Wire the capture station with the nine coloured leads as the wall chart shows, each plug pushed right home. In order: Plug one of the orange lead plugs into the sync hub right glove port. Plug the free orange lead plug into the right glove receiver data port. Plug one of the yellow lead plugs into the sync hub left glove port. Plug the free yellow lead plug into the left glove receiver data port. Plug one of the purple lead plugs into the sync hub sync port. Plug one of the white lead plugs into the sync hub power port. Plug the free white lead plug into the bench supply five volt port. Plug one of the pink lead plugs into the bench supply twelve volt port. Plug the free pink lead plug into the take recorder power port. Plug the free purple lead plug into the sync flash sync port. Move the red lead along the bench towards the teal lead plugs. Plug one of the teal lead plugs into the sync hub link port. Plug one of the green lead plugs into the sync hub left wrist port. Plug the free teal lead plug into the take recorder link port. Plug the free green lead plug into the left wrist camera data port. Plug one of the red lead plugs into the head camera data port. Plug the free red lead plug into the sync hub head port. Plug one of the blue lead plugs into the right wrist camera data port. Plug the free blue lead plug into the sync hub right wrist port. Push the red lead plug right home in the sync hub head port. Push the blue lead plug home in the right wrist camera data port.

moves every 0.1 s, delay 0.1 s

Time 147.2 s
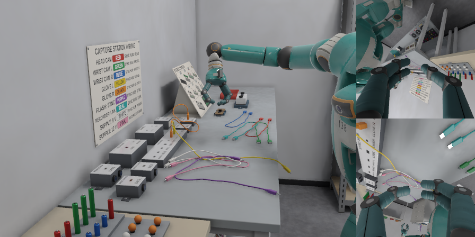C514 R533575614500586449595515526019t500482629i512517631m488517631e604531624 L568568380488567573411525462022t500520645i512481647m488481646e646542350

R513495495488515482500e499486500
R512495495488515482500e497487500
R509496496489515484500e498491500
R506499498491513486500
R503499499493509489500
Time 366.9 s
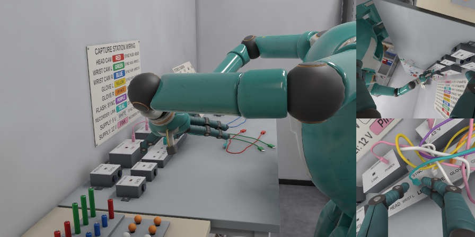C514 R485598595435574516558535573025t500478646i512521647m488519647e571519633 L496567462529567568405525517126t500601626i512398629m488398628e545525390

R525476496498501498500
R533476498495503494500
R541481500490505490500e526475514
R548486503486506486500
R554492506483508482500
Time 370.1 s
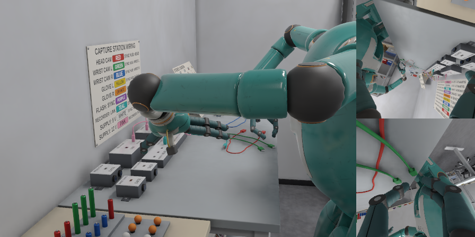C514 R582605606524567430596475509025t500478646i512521647m488520647e619512651 L496567462530567568405525517126t500601626i512398629m488398628e545525390

hold
R501505498
R502509497e492502500
R502513496e490505500
R501515496500499500500e493508501
R502514497
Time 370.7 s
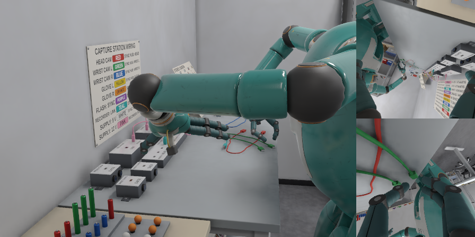C514 R583610604524567430596475510025t500478646i512521647m488520647e616514651 L496567462529567568405525517126t500601626i512398629m488398628e545525390

R502511499
R501507500
R502507500
hold
hold
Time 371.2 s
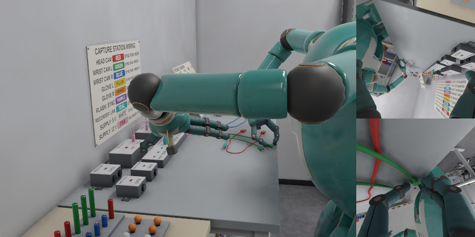C514 R583613603524567429597476511022t500481644i512521647m488520647e615516651 L496568462530567568405525517126t500601626i512398629m488398628e545525390

hold
Rt500496502
R503506501501500498500t500501502i500495500m500496500
Rt500502501i500494500m500495500
Rt500503501i500494500m500495500
R504506500t500503501i500494500m500495500
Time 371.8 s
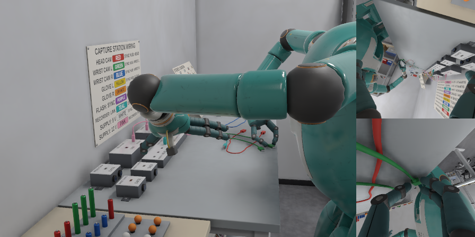C514 R583613603525566429596475510014t500484645i512516647m488515647e615516651 L496568462530567568405525517126t500601626i512398629m488398628e545525390

Rt500504501i500495500m500495500
Rt500499500i500498500m500495500
Ri500500499m500495500
Rm500495500
Ri500500501m500495500
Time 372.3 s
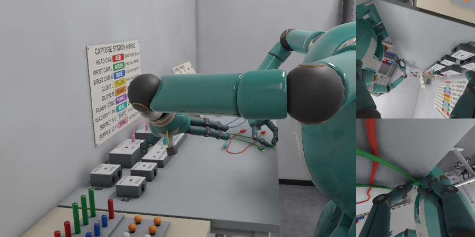C514 R583613603525566430596475510009t500486644i512516646m488508647e614516651 L496568462530567568405525517126t500601626i512398629m488398628e545525390

Rt500500501i500500501m500499499
Rt500503499i500497500m500498498
Rt500507497i500495498m500496497
R502505501t500508497i500494498m500495498
R501502501t500506498
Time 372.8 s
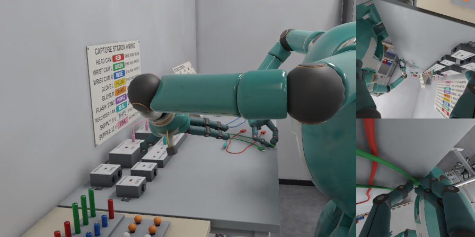C514 R583613603525566430596474510004t500488644i512515645m488503644e614516651 L496568462530567568405525517126t500601626i512398629m488398628e545525390

R501497502
R500487501501500501500
R496476500501499502500t500503499i500492498
R489467502503497504500t500500501i500494499m500503501
R483462503506496506500i500495499
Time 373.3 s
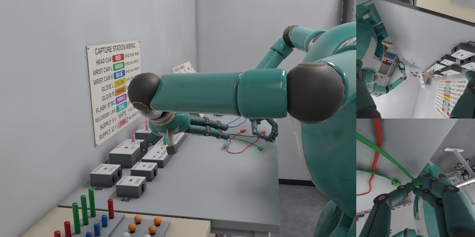C514 R581604604524569432597478512004t500488644i512516646m488502644e619510651 L496567462529567568405525517126t500601626i512398629m488398628e545525390

R477458503508495507500i500496499
R474455504508494509500t500503499m500501501
R472454504508494509500
R472454504509494509500
R472455505509494510500
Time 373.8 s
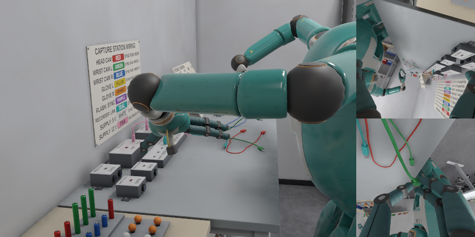C514 R566579606517583447598492520006t500487645i512515646m488504645e624501649 L496567462530567568405525517126t500601626i512398629m488398628e545525390

R471455504509494510500
R470456503509494509500e489490497
R469460502509494509500e484490497
R465469498509494509500e477492498
R461482492508494508500e470495498
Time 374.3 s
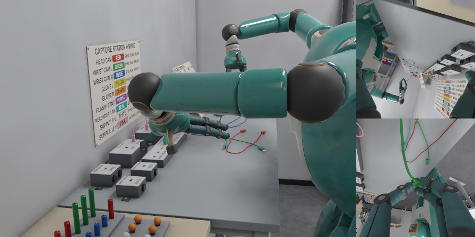C514 R549557607506593463595506531006t500487645i512515646m488504645e617496648 L496567462530567568405525517126t500601626i512398629m488398628e545525390

R455492486508494509500
R451501483508495509500
R450505481508495508500t500504499i500495499m500499500
R450506481508495508500
R451507480508494509500t500505498
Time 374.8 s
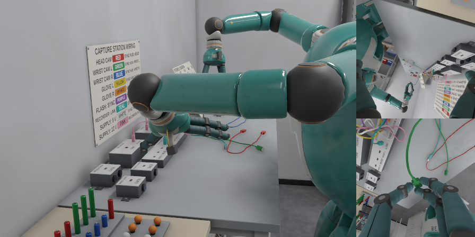C514 R522557597494597477589515542005t500487645i512516647m488504645e593496643 L496567462530567568405525517126t500601626i512398629m488398628e545525390

R454508481508494510500i500493498m500498499
R463512482510494511500t500506497i500492497m500498499e471499485
R474518483513492513500t500506497i500491497m500497499
R486523483515490516500t500507497m500497499
R495530483516490517500
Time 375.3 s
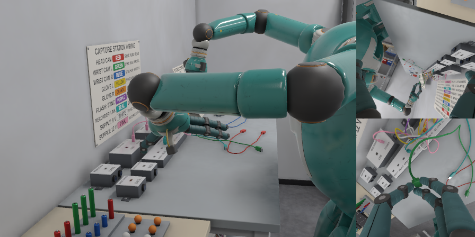C514 R504567586470595498575525562003t500488644i512516647m488501644e578497635 L496568462530567568405525517126t500601626i512398629m488398628e545525390

R499531484517489518500i500490496
R499531485517488518500t500504499i500492498m500501501
R495529488514490516500t500501500i500494498m500503501
R491529492512492514500
R485528497509494511500
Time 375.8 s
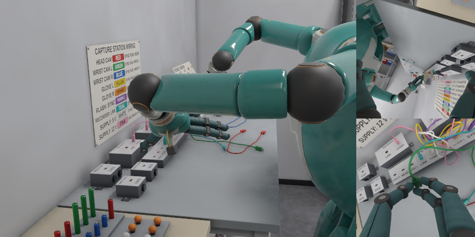C514 R502582580444582512555526579005t500487645i512515647m488502645e571505632 L496567462530567568405525517126t500601626i512398629m488398628e545525390

R480526502507495507500t500503498e486519492
R479524505505497505500e488516493
R480521505504498504500
R486516505503498503500t500504499
R491508503
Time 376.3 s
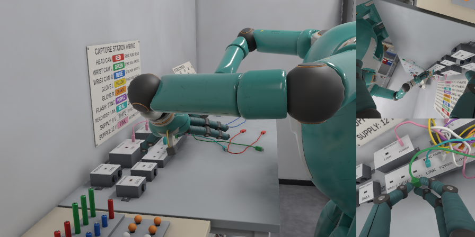C514 R491594581435575515548524585005t500487645i512515647m488503645e565515628 L496567462530567568405525517126t500601626i512398629m488398628e545525390

R496505501
Rt500503499
hold
hold
R495502501501500504500
R489504503502500508500
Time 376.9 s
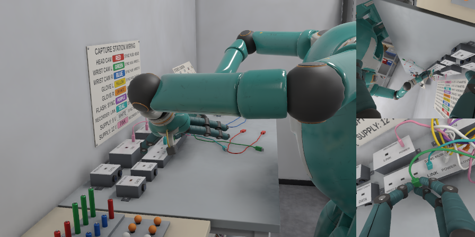C514 R490595582434574515547524585005t500487645i512515647m488503645e564517628 L496567462530567568405525517126t500601626i512398629m488398628e545525390

R483507504503500511500
R480509501503500512500e491515491
R487514489501499509500e477492475
R493513486500499505500e467464459
R493503503502500504500t500504499i500494498m500499500e468448449
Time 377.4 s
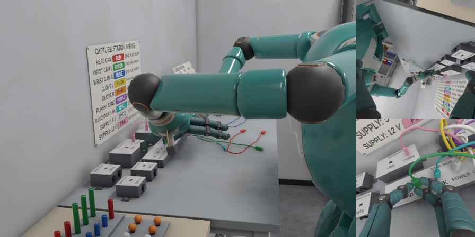C514 R482600580422561516541530586005t500487645i512515647m488503645e555515617 L496567462529567568405525517126t500601626i512398629m488398628e545525390

R494496516503502504500t500505498i500493497e479457459
R497497513t500506497i500492497m500498499e490479478
Rt500505498i500493498m500499500e496494491
Rt500503499i500494498m500501500
R500500499
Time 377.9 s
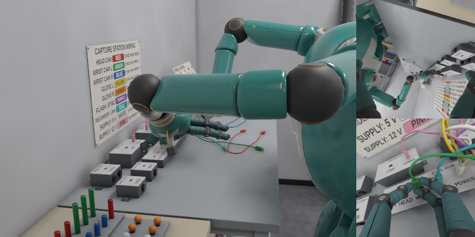C514 R480600584420557519541529586004t500488645i512515647m488502645e550503605 L496567462530567568405525517126t500601626i512398629m488398628e545525390

R501502499500500499500
hold
hold
R500498500 L500502500
R499497500e498499503 L500507500500500499500e498506500
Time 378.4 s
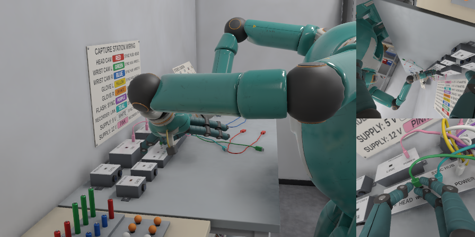C514 R480600583420557519541529586005t500487645i512515647m488503645e550503605 L496567462530567568405525517126t500601626i512398629m488398628e545525390

Re496500506 L500512500e497511499
R500500500e494503508 L500516500500500499500e497513497
Re496500510 L499514499500500500500e498511496
R500497500e496503510 L501517500e498513496
Re497504510 L501517500e499513496
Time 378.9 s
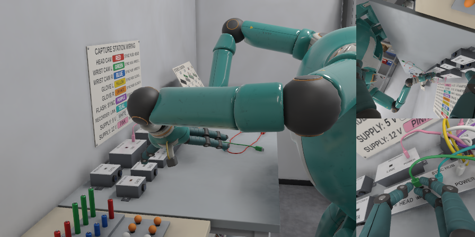C514 R480600583421558519541529586005t500487645i512515647m488503645e547504609 L496576462531567568405527517126t500601626i512398629m488398628e544532389

R500498500e499505509 L500517499e499513497
R500498500e500505508 L499515499e499512497
Re501505507 L500514500e500511497
R501503501e501507506 L501514500e500511498
Re502504504 L500508500501499501500e501507498
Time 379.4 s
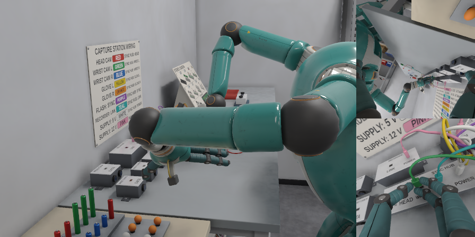C514 R480600583421558519541529586005t500487645i512515647m488503645e547507614 L496585462531567567405526517126t500601626i512398629m488398628e543539387

R500501500e501504503 L500507500e501506498
Re500505501 L500505500500500500500e500505499
hold
L500500500
L500500500500500501500
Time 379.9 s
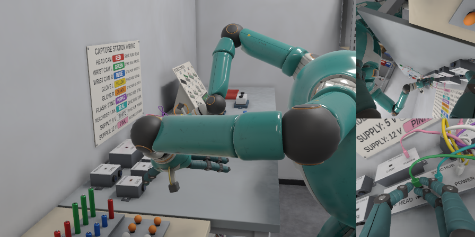C514 R480600583420557519541529586005t500487645i512515647m488503645e548508614 L496587462530567568405525517126t500601626i512398629m488398628e544540387

L500502500
hold
R500502500
R500506500e499507504
R500508500e499512507
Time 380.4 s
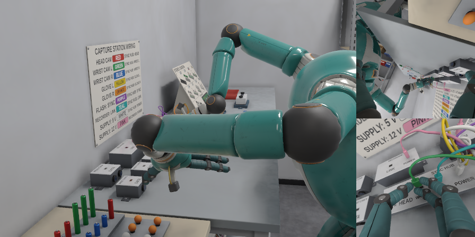C514 R480600583420557519541529586005t500487645i512515647m488503645e548510615 L496587462529567568404524517126t500601626i512398629m488398628e544540387

R500507500e499511506 L500500500
Re500506504
R500503500t500504499m500499500
Rt500505498i500493498
Rt500506498m500498500
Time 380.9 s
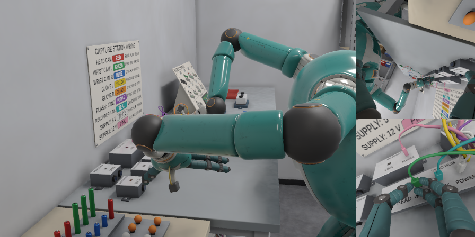C514 R480602583420557519541529586005t500487645i512514646m488503645e547513617 L496587462529567568405524517126t500601626i512398629m488398628e544540387

Rt500507497i500492498m500497499
R500502501t500510496i500490497m500496498
R500503501t500513494i500488495m500495497e501504504
R500504502e502507507
R500505502t500512495i500487495e502510508
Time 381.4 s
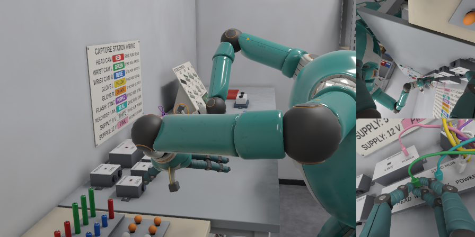C514 R480603583420557519541529586001t500488645i512514646m488498643e548514618 L496587462529567568405524517126t500601626i512398629m488398628e544540387

R500506501e501511507
R500507501e501511507
R500507501
hold
R499503501i500493498
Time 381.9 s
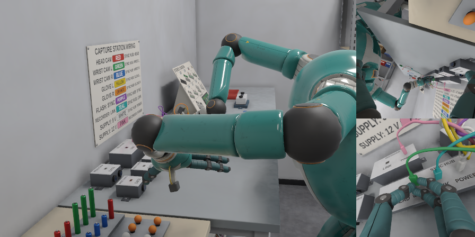C514 R480605584420557519541529586000t500491644i512510645m488499643e548518621 L496588462529567568405525517126t500601626i512398629m488398628e544540387

hold
Rm500497499
R500500500t500503499i500498500m500501502
R500496500t500502499i500499500m500502502
R501492500t500503499i500498500m500501501
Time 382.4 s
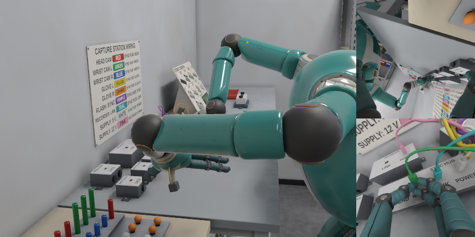C514 R480603584420557519541529586000t500491644i512510645m488500645e549518621 L496587462529567568405525517126t500601626i512398629m488398628e544540387

R506489498
R512487496m500499500
R517487494t500504498i500497499
R518488494
R515489495
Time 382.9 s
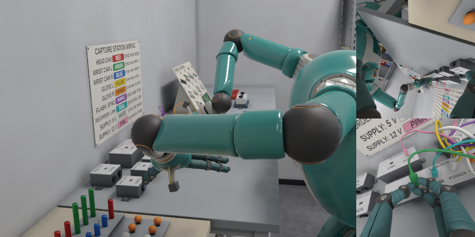C514 R487597582420557519541529586000t500491644i512511646m488500645e552513623 L496587462529567568405525517126t500601626i512398629m488398628e544540387

R511492496e503493499
R506496498e501493497
Re500497498
R500500500
hold
